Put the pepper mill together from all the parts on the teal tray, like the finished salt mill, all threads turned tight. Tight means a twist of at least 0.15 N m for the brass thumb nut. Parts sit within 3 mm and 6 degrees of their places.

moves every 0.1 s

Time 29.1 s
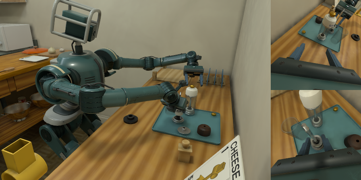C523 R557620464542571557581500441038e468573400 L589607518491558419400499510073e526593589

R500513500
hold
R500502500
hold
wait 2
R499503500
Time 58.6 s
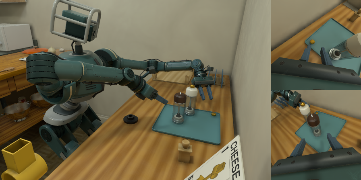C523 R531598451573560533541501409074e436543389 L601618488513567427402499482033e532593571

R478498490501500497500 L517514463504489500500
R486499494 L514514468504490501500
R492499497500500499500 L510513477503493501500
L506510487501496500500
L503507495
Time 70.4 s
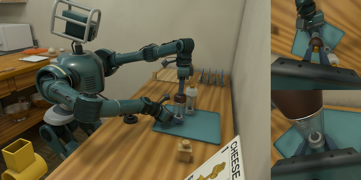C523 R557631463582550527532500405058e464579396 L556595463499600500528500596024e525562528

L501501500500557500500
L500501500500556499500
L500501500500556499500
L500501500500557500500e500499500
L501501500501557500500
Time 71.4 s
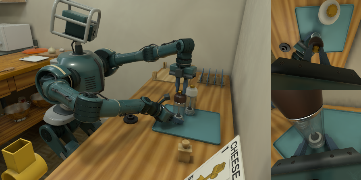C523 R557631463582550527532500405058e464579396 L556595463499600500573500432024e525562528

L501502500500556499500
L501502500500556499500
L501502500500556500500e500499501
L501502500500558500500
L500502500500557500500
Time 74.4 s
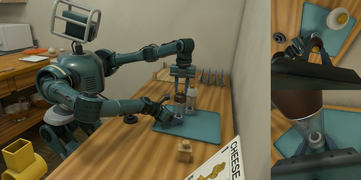C523 R557631463582550527532500405058e464579396 L556595463500600500597500476034e525562528

L500500500500443500500
L500500500500444500500e500498501
L500500500500444500500
L500499500500443500500
L500500500500443500500
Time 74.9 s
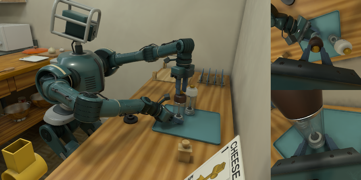C523 R557631463582550527532500405058e464579396 L556595463500600501571500571034e525562528

L500500500499443500500e501498500
L500500500499444500500
L500499501500443500500
L500499500500443501500
L500500500500443500500e499497500
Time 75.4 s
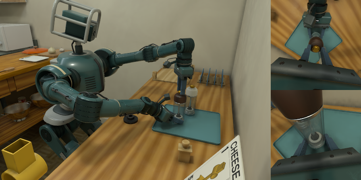C523 R557631463582550527532500405058e464579396 L556595463499600500476500597034e525562527

L500500500500443500500
L500499500500444500500
L500499500499444500500
L500500500500443500500e500498501
L500500500500444500500
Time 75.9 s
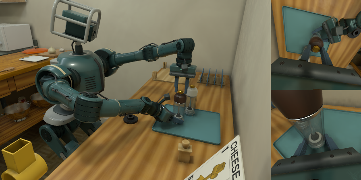C523 R557631463582550527532500405058e464579396 L557595463500600500405500531034e525561528

L500499499500453500500
L500500500500465500500
L500500500500481500500
L500500500500493500500
L500500500
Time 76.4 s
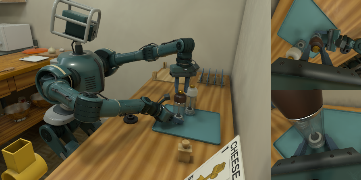C523 R557631463582550527532500405058e464579396 L556595463500600500401500488034e525561527

hold
L500500500500500500482
hold
hold
hold
L500500500500502500500
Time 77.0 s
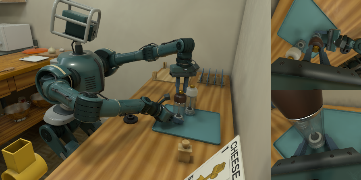C523 R557631463582550527532500405058e464579396 L556595463500600500401500488024e525561527

L500500500500512500500
L500500500500524500500
L500500500500538500500e499498502
L500500500500549500500
L500500500500555500500
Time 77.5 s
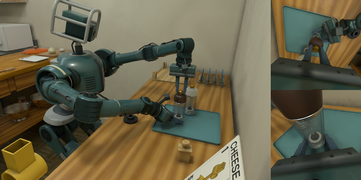C523 R557631463582550527532500405058e464579396 L556595463500600500412500548024e524561528

L500500500500557500500
L500501500500557500500
L500501500500556500500e500499501
L501501500500556500500
L501501500500557500500
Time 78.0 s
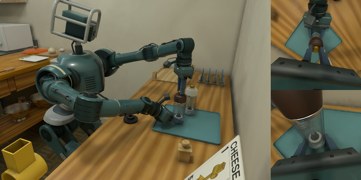C523 R557631463582550527532500405058e464579396 L556595463499600500485500599024e525562528

L500501500500557499500
L500501500500558499500
L501501500500557500500e500500499
L501501500500557500500
L500501500500557499500
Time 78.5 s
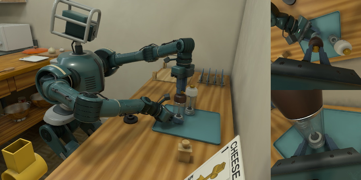C523 R557631463582550527532500405058e464579396 L556595463499600500583501555024e525562528

L500501500500557499500e501499499
L501501500500556499500
L501501499500557499500
L501501500500557499500
L500501500500557499500e500498501
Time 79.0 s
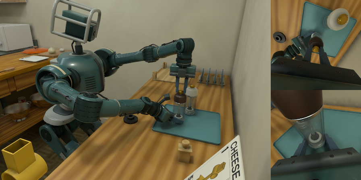C523 R557631463582550527532500405058e464579396 L556595463499600500595501468024e525563528

L500501500500557499500
L500501500500556499500
L501502499500557500500
L500502499500557500500
L500502500500557499500e502499500
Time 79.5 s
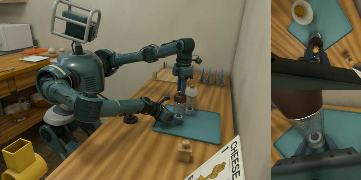C523 R557631463582550527532500405058e464579396 L556595463499600500511500401024e525563527

L500502500500557499500
L500502500500557500500
L500502500500556500500
L500502500500548500500
L500502500500535500500e500498501
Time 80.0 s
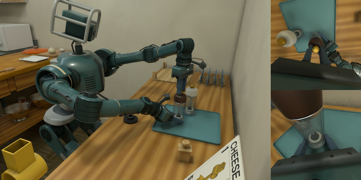C523 R557631463582550527532500405058e464579396 L556595463500600500427500432024e525563527

L500502500500519500500
L500502500500507500500
hold
hold
L500502500500500500510
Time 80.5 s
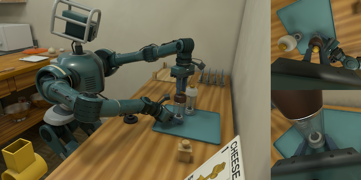C523 R557631463582550527532500405058e464579396 L556595463500600500419500441024e525562528

hold
hold
hold
L500499500500493500500
L500499500500483500500
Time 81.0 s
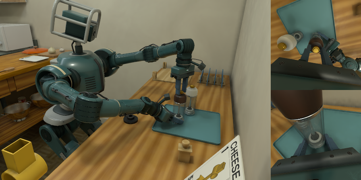C523 R557631463582550527532500405058e464579396 L556595463500600500423500436034e525563528

L500500500500469500500
L500500500500455500500
L500500500500446500500
L500500500500443500500e500499499
L500500500500443501500
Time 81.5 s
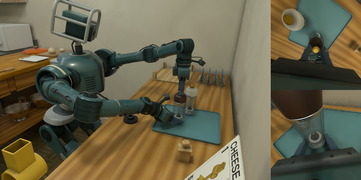C523 R557631463582550527532500405058e464579396 L556595463500600500500500400034e525563528

L500500500500443500500
L500500500500444500500e499498502
L500500500500444500500
L500499500500443500500
L500500500500443500500
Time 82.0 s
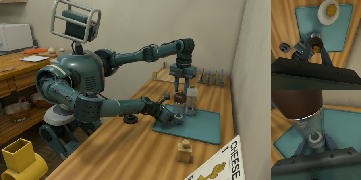C523 R557631463582550527532500405058e464579396 L556595463500600500585500447034e525562527

L500500500500442500500e500499501
L500500500500443500500
L500500500499443500500
L500500500499444500500
L500500501500442500500e500498500
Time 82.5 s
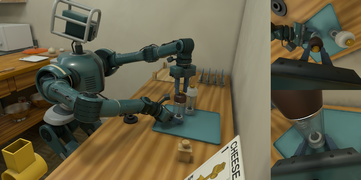C523 R557631463582550527532500405058e464579396 L556595463500600500589500546034e525563528

L500500500500443501500
L500500500500443500500
L500500500500443500500e499498501
L500500500500444500500
L500499500499443500500
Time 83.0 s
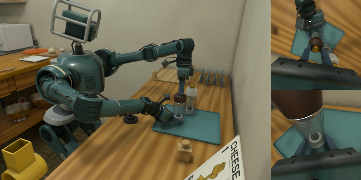C523 R557631463582550527532500405058e464579396 L556595463500600500507500600034e525562528

L500500500499443500500
L500500500500443500500
L500500500500444501500e499497500
L500500500500444500500
L500499501500444500500
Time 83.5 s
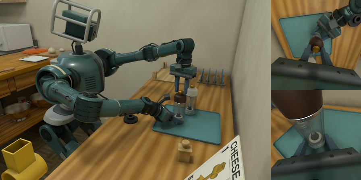C523 R557631463582550527532500405058e464579396 L557595463500600500418500557034e525561528

L500500500500443500500
L500500500500449500500
L500500500500458500500e499497502
L500500500500472500500
L500500500500487500500
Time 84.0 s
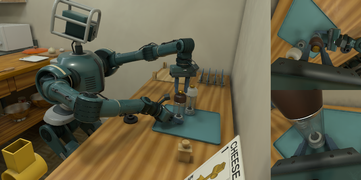C523 R557631463582550527532500405058e464579396 L556595463500600500401500488034e524561528

hold
L500500500
hold
L500500500500500500482
hold
hold
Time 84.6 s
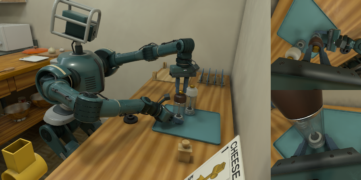C523 R557631463582550527532500405058e464579396 L556595463500600500401500487025e524561528

hold
hold
hold
L500500500500506500500
L500500500500517500500
L500500500500532500500
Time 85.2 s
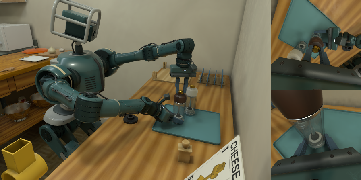C523 R557631463582550527532500405058e464579396 L556595463500600500400500504024e525561528

L500500500500545500500
L500500500500553500500
L500500500500557500500e500499501
L500500500500557500500
L500500500500556500500
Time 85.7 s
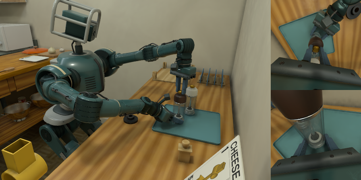C523 R557631463582550527532500405058e464579396 L556595463500600500447500585024e525562528

L500500500500557500500
L500500500500557500500
L500501500500558500500e500499500
L500501500500556500500
L500501500500557500500
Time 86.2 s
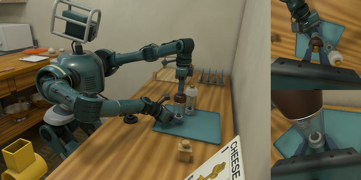C523 R557631463582550527532500405058e464579396 L556595463500600500545500589024e525562528

L500501500500557500500
L500501500500557500500e500499500
L500501500500558500500
L500501500500557500500
L500501500500557500500
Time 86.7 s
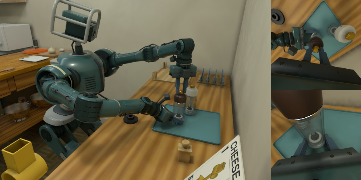C523 R557631463582550527532500405058e464579396 L556595463499600500600501508024e525562528

L500501500500556500500
L500501500500557499500e501499501
L500501500500558499500
L501501500500557500500
L501501500500557500500
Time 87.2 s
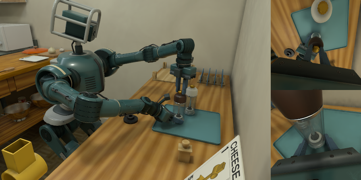C523 R557631463582550527532500405058e464579396 L556595463499600500558501419024e525563527

L500501500500557500500e500499501
L500501500500558500500
L501502500500556500500
L501502500500556500500
L500502500500557500500
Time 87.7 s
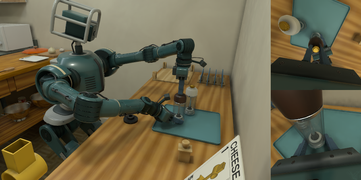C523 R557631463582550527532500405058e464579396 L556595463499600500461500408024e525563527

L500502500500551500500e500498502
L501502500500542500500
L501502500500527500500
L500502500500512500500
hold
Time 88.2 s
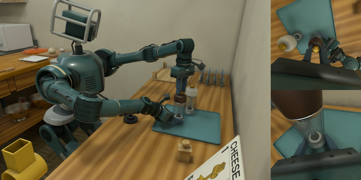C523 R557631463582550527532500405058e464579396 L556595463500600500419500441024e525563528

hold
L501502500500500500510
hold
hold
hold
L499499500500498500500
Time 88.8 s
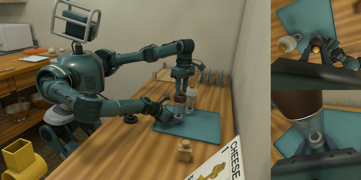C523 R557631463582550527532500405058e464579396 L557596463500600500419500441034e525563528

L500499500500488500500
L500499500500476500500
L500500500500461500500
L500500500500450500500
L500500500500444500500
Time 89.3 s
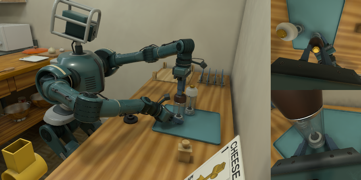C523 R557631463582550527532500405058e464579396 L556596463500600500459500409034e525563527

L500500500500443500500e500498500
L500500500500444500500
L500499500500443500500
L500500500500443500500e500499500
L500500500500443500500
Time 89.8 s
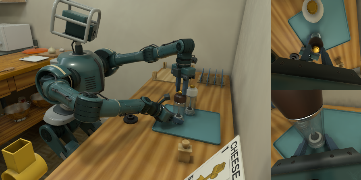C523 R557631463582550527532500405058e464579396 L556596463500600500557500418034e525563528

L500500500500443500500
L500500500500443500500e499498502
L500500500500442500500
L500499500500442500500
L500500500500443500500
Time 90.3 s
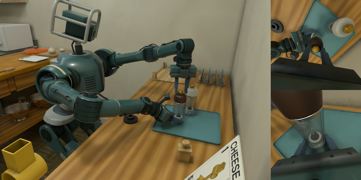C523 R557631463582550527532500405058e464579396 L556595463500600500600500506034e525562528

L500500500500443500500
L500500500500443500500e499497501
L500500500500443500500
L500499500499444500500
L500499500499443500500
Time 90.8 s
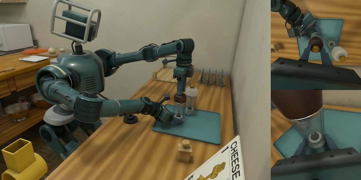C523 R557631463582550527532500405058e464579396 L556595463500600500547500588034e525562528

L500500500500443500500
L500500500500442501500e499498500
L500500500500443500500
L500499501500443500500
L499500500500444500500
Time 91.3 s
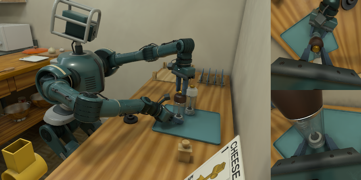C523 R557631463582550527532500405058e464579396 L556595463500600500448500586034e525562528

L500500500500443500500e499498502
L500500500500444500500
L500499500499444500500
L500500500499453500500
L500500500500464500500
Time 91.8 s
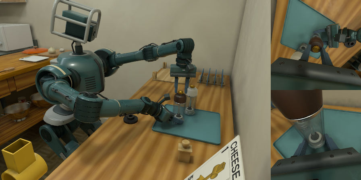C523 R557631463582550527532500405058e464579396 L556595463500600500400500505034e525562528

L500500500500480500500
hold
hold
hold
L500500500500500500482
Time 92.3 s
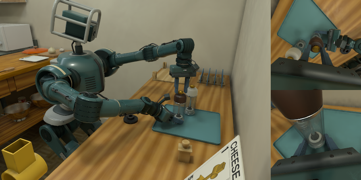C523 R557631463582550527532500405058e464579396 L556595463500600500401500488034e525562528

hold
hold
hold
L500500500500502500500
L500500500500512500500
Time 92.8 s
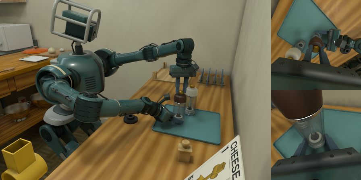C523 R557631463582550527532500405058e464579396 L556595463500600500400500490024e525562528

L500500500500524500500
L500500500500539500500e500497499
L500500500500550500500
L500500500500555500500
L500500500500556500500
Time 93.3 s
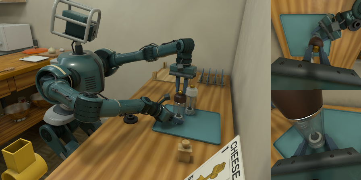C523 R557631463582550527532500405058e464579396 L556595463500600500424500565024e525562528

L500500500500556500500
L500500500500556500500e499498500
L500500500500558499500
L500501500500557499500
L500501500500558500500
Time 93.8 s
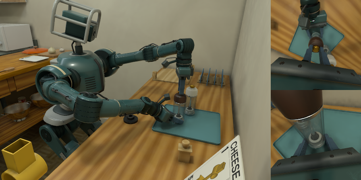C523 R557631463582550527532500405058e464579396 L556595463500600500506500600024e525562528

L500501500501557500500
L500501500501557500500e499500500
L500501500500556500500
L500501500500557500500
L500501500500557500500
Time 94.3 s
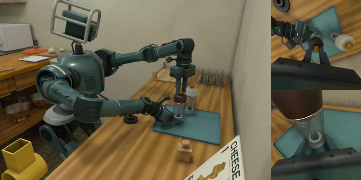C523 R557631463582550527532500405058e464579396 L556595463499600500593500537024e525563528

L500501500500557500500e500498501
L500501500500557500500
L500501500500557499500
L500501500500557499500
L501501500500557500500
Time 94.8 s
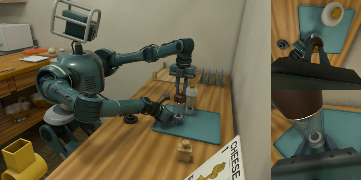C523 R557631463582550527532500405058e464579396 L556595463500600500586500448024e525563528

L501501500500557500500e499498501
L500501500500557500500
L500501500500557499500
L500501500500558499500
L501502500500557500500
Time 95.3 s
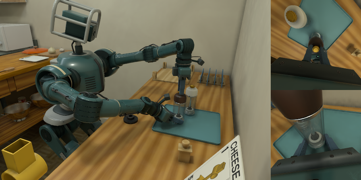C523 R557631463582550527532500405058e464579396 L556595463500600500489500401024e525563528

L501502500500556500500
L500502500500555500500e500498502
L500502500500547500500
L501502500500536500500
L501502500500520500500
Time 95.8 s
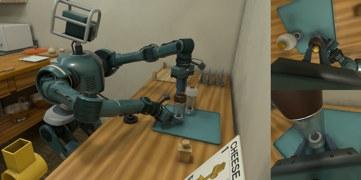C523 R557631463582550527532500405058e464579396 L556595463500600500423500436024e525563528

hold
hold
hold
L500502500500500500511
hold
hold
